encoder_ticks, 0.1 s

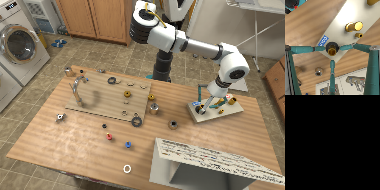R joints 83 28 -97 92 83 -80 62, 608 -77 63, -1 0 -100, 100 7 -1, 55, tips 0 -34 180, 30 17 180, -29 17 180. Torso joints 427. Base. Camera 864 -537 698, -54 23 -81, 32 95 5
2987,2362,946,3099,2987,1136,2751,55,0,-34,180,30,17,180,-29,17,180,427,0,0,2048

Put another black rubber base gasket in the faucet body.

3010,2367,963,3112,3010,1108,2754,56,0,-35,179,30,16,179,-30,17,180,427,0,0,2048
